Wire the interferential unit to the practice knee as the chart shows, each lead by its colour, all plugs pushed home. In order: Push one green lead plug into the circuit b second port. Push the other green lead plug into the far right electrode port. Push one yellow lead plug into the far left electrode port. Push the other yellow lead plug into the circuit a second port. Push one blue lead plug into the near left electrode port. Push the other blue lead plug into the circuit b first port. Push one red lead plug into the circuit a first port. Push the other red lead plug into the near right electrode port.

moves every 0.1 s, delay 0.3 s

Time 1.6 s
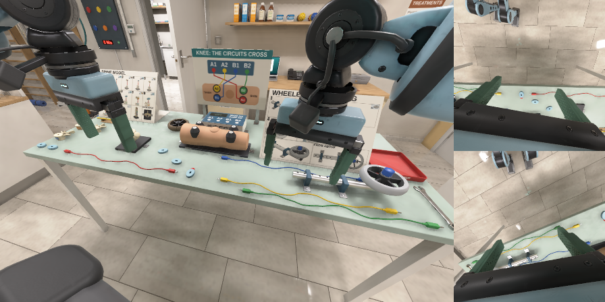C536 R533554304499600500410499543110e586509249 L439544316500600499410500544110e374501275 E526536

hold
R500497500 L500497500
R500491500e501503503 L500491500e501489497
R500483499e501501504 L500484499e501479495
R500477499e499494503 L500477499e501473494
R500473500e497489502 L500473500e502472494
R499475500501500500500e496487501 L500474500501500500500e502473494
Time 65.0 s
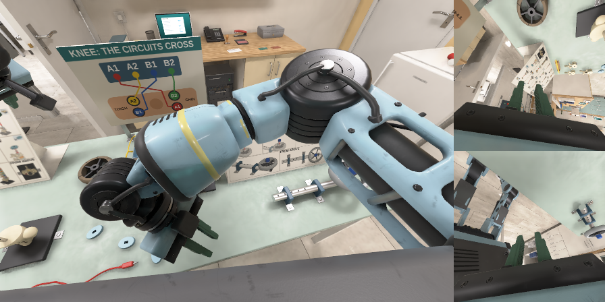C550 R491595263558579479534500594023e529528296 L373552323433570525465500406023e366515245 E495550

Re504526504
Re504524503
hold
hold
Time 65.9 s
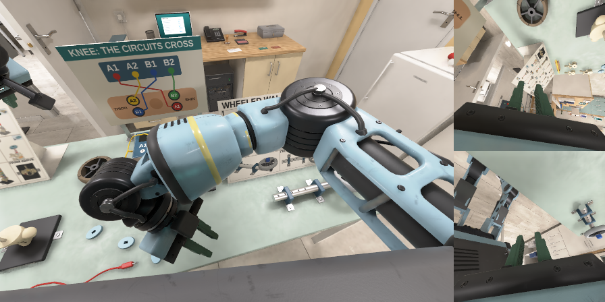C550 R491594263558579479534500594023e531537297 L373552323433570525465500406023e366515245 E495550

B501511535
B501515548
B501518558
B500520567
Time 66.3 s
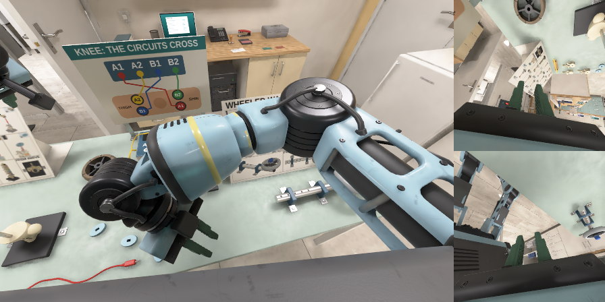C550 R491594262558579479534500594023e531537297 L372552323433570525465500406023e365514245 E495550

B500521571
B500522576
B501521575
B501521573
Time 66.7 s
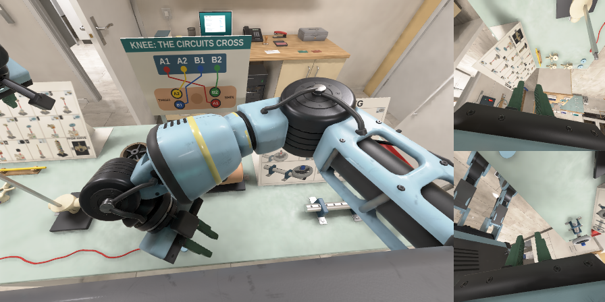C550 R491594262558579479534500594023e531537297 L373552323433570525465500406023e366514245 E495550

B501520567
B500518560
B500514550
B500511539
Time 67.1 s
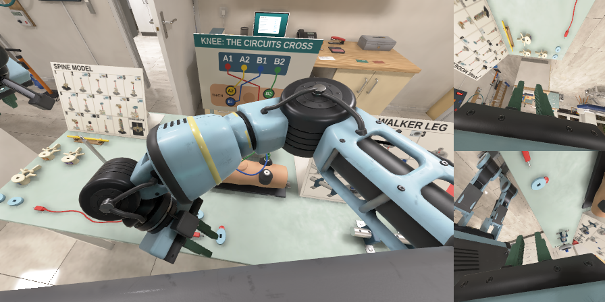C550 R491594262558578479534500594023e532537297 L373552323434570525465500406023e366515245 E495550

B501507526
B501503511
hold
hold
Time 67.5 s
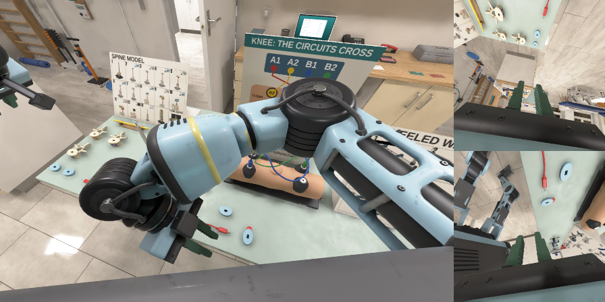C550 R491594263558578479534500594023e532537298 L373552323434570525465500406023e366515245 E495550

hold
hold
hold
hold
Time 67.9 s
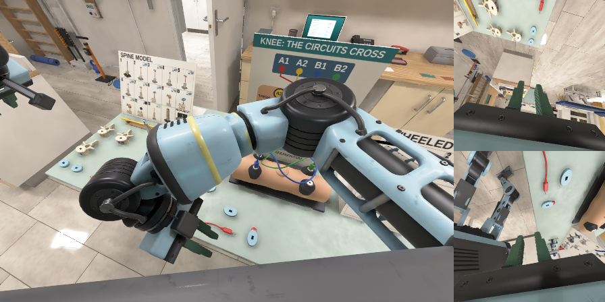C550 R491594262558579479534500594023e531537297 L373552323433570525465500406023e365515245 E495550

hold
R503505503e503494501 L500512501
R506510507e503489501 L500527501
R509515512e504487501 L500542502
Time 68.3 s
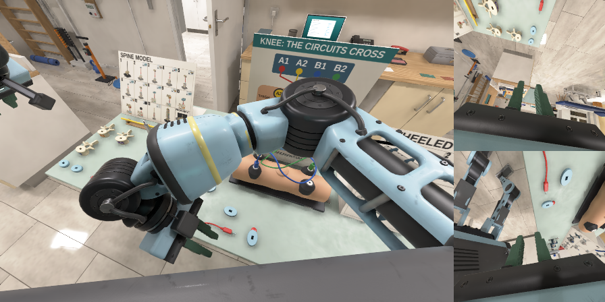C550 R491594262558579479534500594023e531537297 L373552323433570525465500406023e366515245 E495550

R510518514e507491502 L500549503
R510519516e508500503 L500554503500501500500
R509520517e507507503 L501554503
R506520517 L501553503500501499500
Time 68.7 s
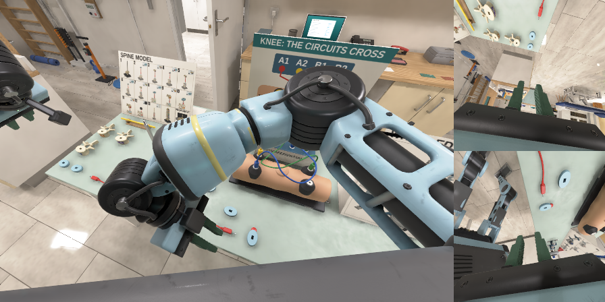C550 R494599266558578479534500594023e533534298 L373565323433570525465500406023e365518246 E495550

R505521518 L501555503
R502521518 L500554503
R500521518 L500554503
R500522516501499501500 L500554503e509519516
